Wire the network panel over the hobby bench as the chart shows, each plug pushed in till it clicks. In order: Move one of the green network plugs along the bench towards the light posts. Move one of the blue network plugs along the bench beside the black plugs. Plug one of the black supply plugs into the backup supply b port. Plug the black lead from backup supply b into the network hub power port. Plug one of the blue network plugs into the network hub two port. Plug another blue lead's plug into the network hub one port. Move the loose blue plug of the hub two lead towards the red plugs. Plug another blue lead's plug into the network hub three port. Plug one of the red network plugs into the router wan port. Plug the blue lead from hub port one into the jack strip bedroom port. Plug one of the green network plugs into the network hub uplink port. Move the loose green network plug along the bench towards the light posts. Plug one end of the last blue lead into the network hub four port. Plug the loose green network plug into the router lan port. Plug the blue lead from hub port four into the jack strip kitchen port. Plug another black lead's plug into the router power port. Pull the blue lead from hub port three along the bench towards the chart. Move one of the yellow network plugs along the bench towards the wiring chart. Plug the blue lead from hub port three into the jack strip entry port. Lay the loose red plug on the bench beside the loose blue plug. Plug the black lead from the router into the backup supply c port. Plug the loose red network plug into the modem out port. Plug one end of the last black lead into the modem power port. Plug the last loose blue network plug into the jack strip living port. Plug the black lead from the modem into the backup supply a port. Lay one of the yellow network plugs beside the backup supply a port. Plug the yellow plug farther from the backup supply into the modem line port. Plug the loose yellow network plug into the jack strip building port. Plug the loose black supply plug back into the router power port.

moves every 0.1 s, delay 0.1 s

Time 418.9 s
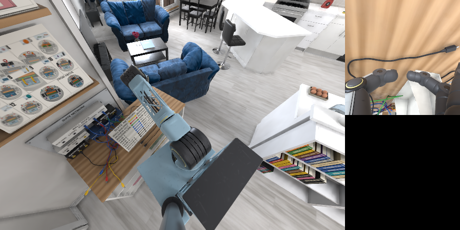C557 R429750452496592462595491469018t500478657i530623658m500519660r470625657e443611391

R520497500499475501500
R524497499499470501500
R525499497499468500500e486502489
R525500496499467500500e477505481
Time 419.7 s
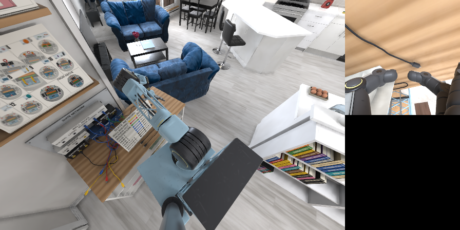C557 R450750450527592471581494558020t500477658i530623658m500521660r470625657e430612380

R520506492500468499500e477501476
R518507492500472499500e479501476
R514507494500477499500e484501481
R510507495501481499500e490498488
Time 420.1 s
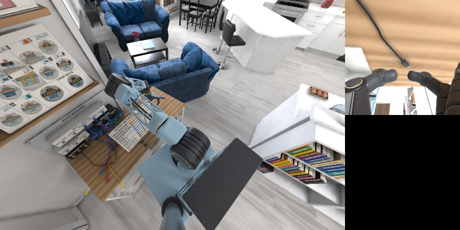C557 R459753447537591485548495588020t500477658i530623658m500521660r470625657e423612371

R506506497501487499500
R503504498500493499500
R501502499
hold
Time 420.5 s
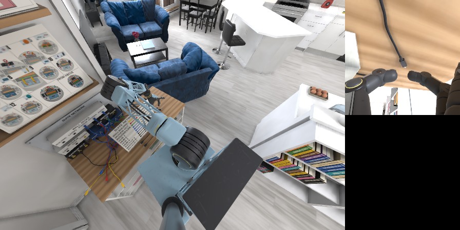C557 R461756446540591492532494594020t500477658i530623658m500521660r470625657e421612370

hold
hold
R500504500501500500500
R501509501
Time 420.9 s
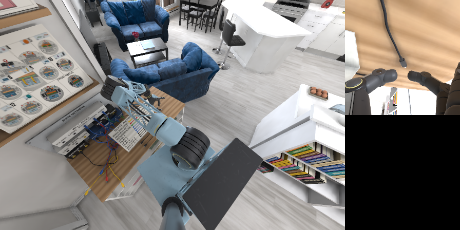C557 R461756446540591492532494594020t500477658i530623658m500521660r470625657e421612369

R502514501501501500500
R502517501502501500500
R501518500502501500500
R500516500
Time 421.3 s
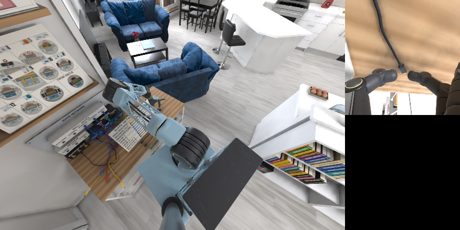C557 R462763446541591493534492594020t500477658i530623658m500521660r470625657e421618370

R501512500
R501507500
R500504500
R500503500
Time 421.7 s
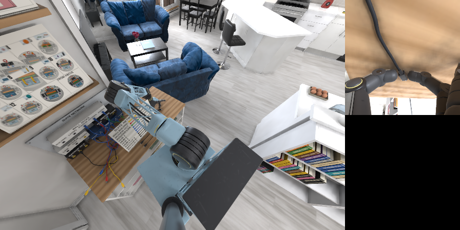C557 R462767447541591494534492594020t500477657i530623658m500521660r470625657e421621371

R500503501t500499501
hold
Rt500499502
hold
Rt500500502m500499500
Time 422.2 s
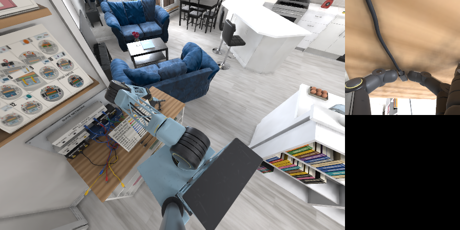C557 R462767447540591493534492594020t500477657i530623658m500521660r470625657e422621371

Rt500504501m500495500
R501502501
Rm500495500
R501503501t500503501m500495500
Rm500495500
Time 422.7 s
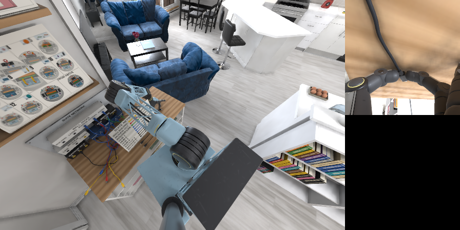C557 R462767447540591493534492594011t500481657i530623658m500516660r470625657e422621371

R501502501t500498501m500499500
Rt500504498i500499500m500490494r500496503
Rt500510494i500496503m500481487r500493506
Rt500515492i500493506m500476483r500493506
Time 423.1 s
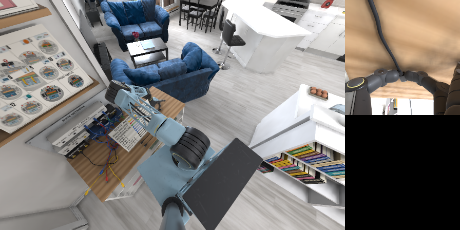C557 R462767447540591494534492594008t500481657i530620661m500513659r470621659e422621371

R501502500i500492506m500478486r500492506
Rt500517491i500492506m500476485r500492506
Ri500491506r500492505
R501501499r500492505
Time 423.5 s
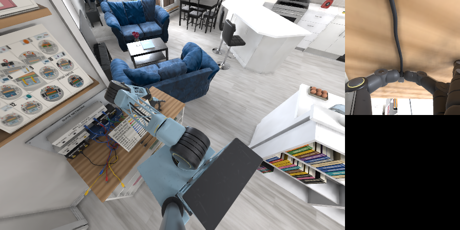C557 R462767447540591495534491594008t500482657i530617664m500513660r470612667e421621371

R501499499i500492506r500492505
R501493499i500492505m500475483r500492505
R501486499i500492505r500492505
R501480500t500515491i500492505m500477485r500491504
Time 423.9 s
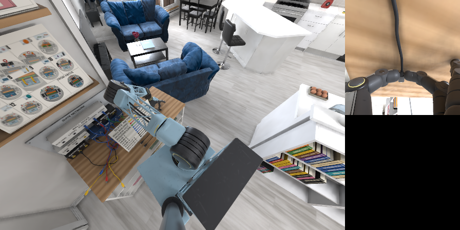C557 R462764447540591494534491594007t500482658i530608669m500513660r470603672e421618370

R500479500t500511493i500492505m500482489r500491504
R500487500t500508495i500492505m500487493r500491504
Rt500507496i500493504m500489494r500495503
Ri500496502r500498501
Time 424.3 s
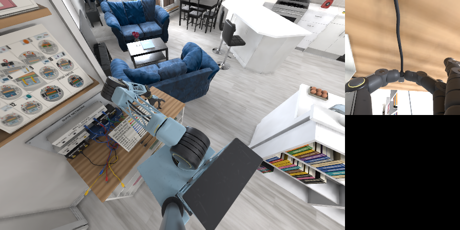C557 R462758447540591494534491594007t500482658i530600674m500513660r470593677e421614370

R500500500r500501500
Ri500509494r500509496
Ri500516491r500516492
Ri500515490r500516491
Ri500515489r500515490
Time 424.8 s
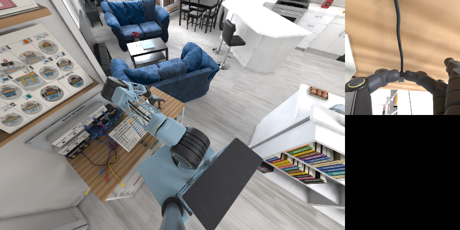C557 R462758447541591494534491594007t500482658i530611668m500513660r470603672e421614369

Ri500506495r500515490
Ri500506495r500514489
Ri500506495r500511491
hold
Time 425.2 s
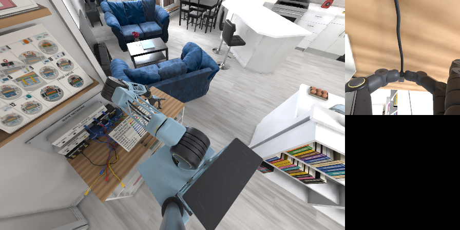C557 R462758447541591494534491594007t500482658i530615665m500513660r470621660e421614369

hold
hold
R498496502500503500500
R496490504500506500500
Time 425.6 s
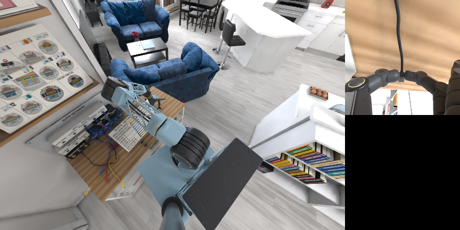C557 R462758447541591494534491594007t500482658i530618663m500513660r470623659e421614370

R492481506500511500500
R487472508500516501500
R480463509499520501500
R475456508499524501500
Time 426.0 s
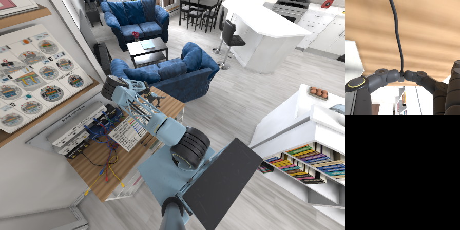C557 R458748449538592486552492585007t500482658i530618663m500513660r470623659e423610371

R471452505500526501500
R468451502500527502500
R467451498499527502500
R467452494499526501500
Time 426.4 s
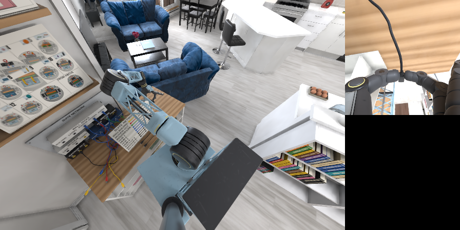C557 R446730451530592475577492563007t500482658i530618663m500513660r470623659e424603371

R466452490499526501500
R466452486500526501500
R468453481500527501500
R469455476499527502500
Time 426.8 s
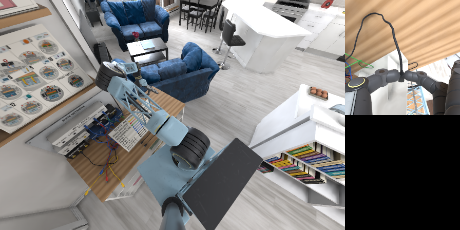C557 R429707446515593466597493524007t500482658i530618663m500513660r470623659e424587365

R471456472499526502500
R472458468499526501500
R472462462499525501500
R473467458498524502500
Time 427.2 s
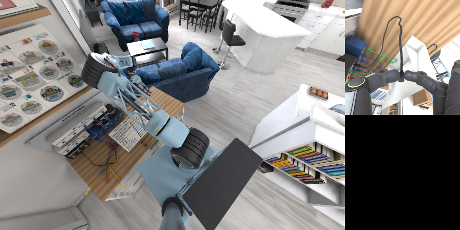C557 R416689433498593463599495484007t500482658i530618663m500513660r470623659e423570352

R474472454498523503500e497466459
R474477451497522503500
R473483447497521503500
R473489445497519504500
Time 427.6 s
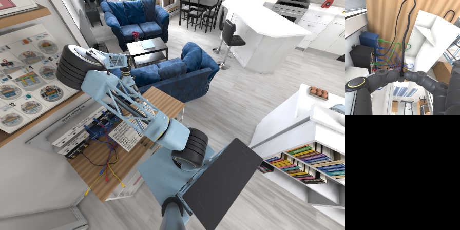C557 R404677412482592464587498451007t500482658i530618663m500513660r470623658e422555334

R473494444497518504500
R473498444497517504500e503478455
R473502444498515503500e502482454
R473505444498515502500e503484456
